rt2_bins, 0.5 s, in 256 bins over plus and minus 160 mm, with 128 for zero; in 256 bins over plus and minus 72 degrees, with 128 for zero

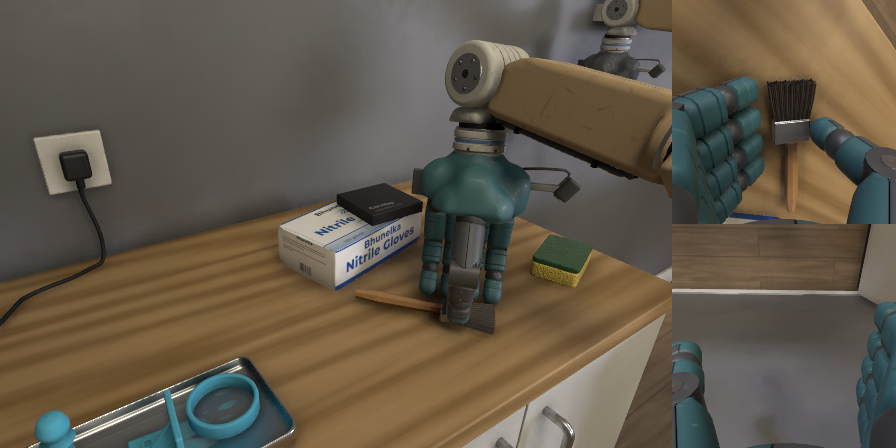R 662 -242 87, 0 0 -100, 0 100 0, 156, tips 0 -96 181, 43 93 184, 14 93 184, -14 93 184, -43 93 184. L 386 501 32, -13 15 -98, -65 73 20, 46, tips 0 39 180, 43 -33 183, 14 -33 183, -14 -33 183, -43 -33 183. Camera 55 899 369, 76 -48 -44, -53 -85 0

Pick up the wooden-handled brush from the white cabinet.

0 128 128 128 128 128 128 0 128 128 128 128 128 128 128 128 128 128 128 128 128 128 128 129 128 128 128 128 128 205 128 123 128 128 133 128 128 133 128 128 133 128 128 133 128
